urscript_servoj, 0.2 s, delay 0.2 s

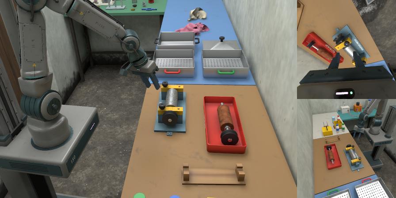R joints -76 6 -47 127 10 28 140, 432 227 1063, 31 18 -93, -85 49 -19, 42. Torso joints 546. Camera 646 -730 1647, -20 81 -55, 98 20 -5
servoj([-1.3291, 0.1070, -0.8192, 2.2096, 0.1696, 0.4940, 2.4499])
rq_move(158)
set_torso([0.546])

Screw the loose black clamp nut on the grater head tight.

halt
